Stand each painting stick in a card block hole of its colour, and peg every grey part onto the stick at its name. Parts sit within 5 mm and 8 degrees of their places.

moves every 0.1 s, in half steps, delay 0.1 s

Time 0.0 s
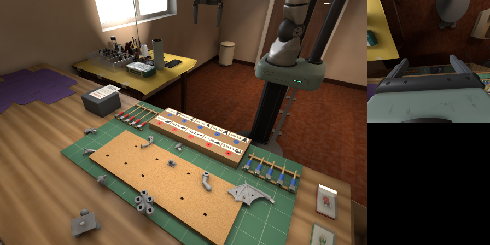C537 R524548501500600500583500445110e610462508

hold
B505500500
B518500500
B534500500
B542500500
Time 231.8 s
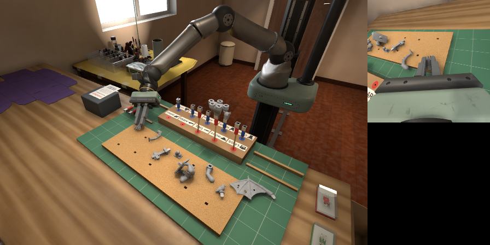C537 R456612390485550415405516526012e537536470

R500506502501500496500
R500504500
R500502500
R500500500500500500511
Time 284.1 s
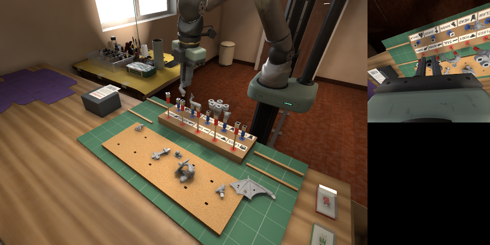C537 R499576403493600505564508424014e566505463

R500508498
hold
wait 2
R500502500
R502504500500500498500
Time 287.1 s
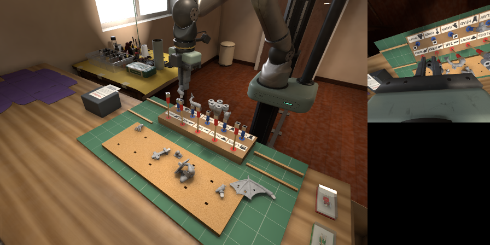C537 R498581405498600498566500425014e564505467

R500496498503500497500
R500494498509502494500
R499492496518504489500
R499488496523504486500
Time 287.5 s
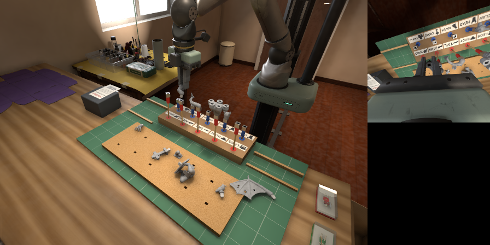C537 R498580405501600501566500425014e563507465

R499490494525504485500
R499492496521504486500
R501496498514502490500
R500500500507502496500
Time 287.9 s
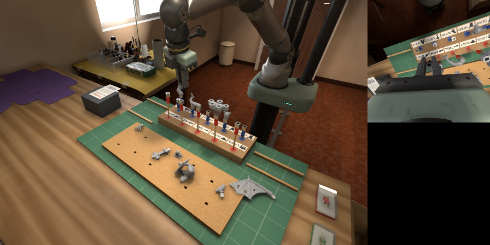C537 R498577403512598518564506423014e557518455

hold
hold
hold
R500502500
R500504500
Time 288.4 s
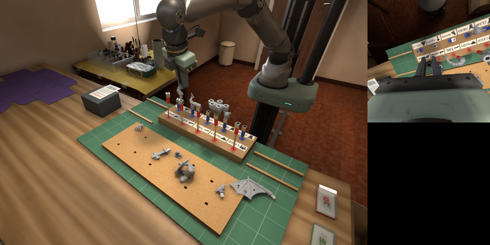C537 R498577404514597521563508423014e556520453

R500508500500500502500
R500510500
R502510500
R500510502
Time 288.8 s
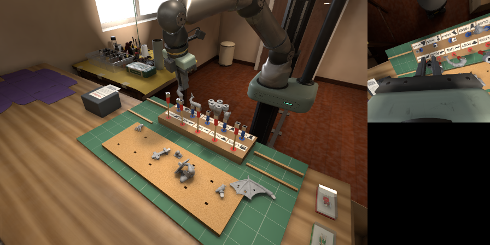C537 R498579404513597521563508423014e556520453

R500510502
R500510502
R500508502496496499500
R500506506492494500500
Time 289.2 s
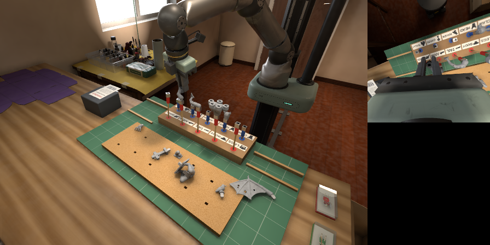C537 R498581404513597521563508423014e556520454

R500504506
R501502504
hold
hold
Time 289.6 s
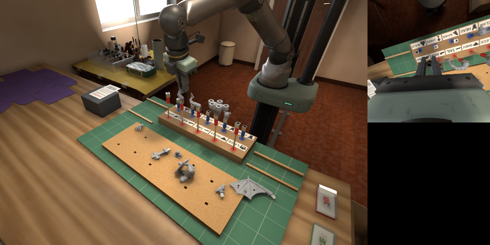C537 R498582405512598518565506424014e557517456

R500500500498500500510
hold
hold
hold
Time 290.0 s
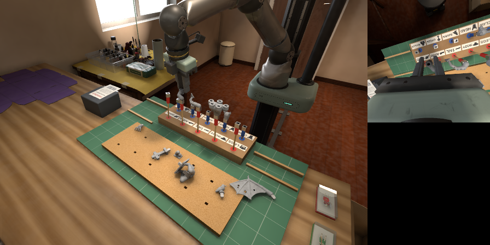C537 R498582405512598517565505424024e557517457

hold
R500496500
R498492499
R497482497
R497478495
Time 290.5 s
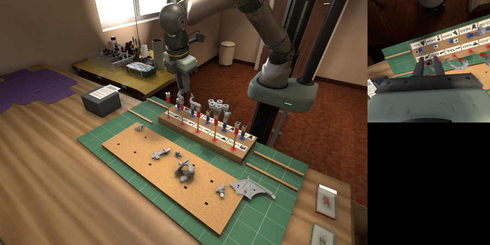C537 R498581405512598517565505424024e557517456

R499480496
R500486498
hold
hold
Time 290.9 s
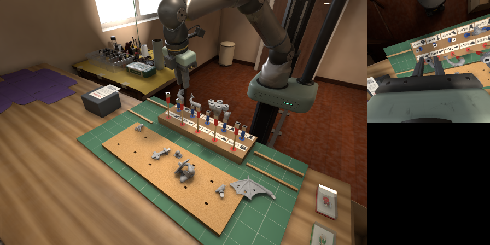C537 R498577404512598517565505424024e557518455

hold
hold
R489500497496496501513
R478502493492492502500
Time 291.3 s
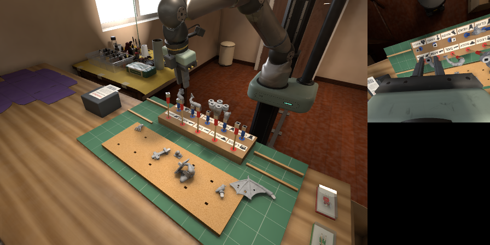C537 R497577404512598517566505425028e557518455

R462510487484486504500
R450516482477482508500
R439522480476480510500
R437528479474478511500
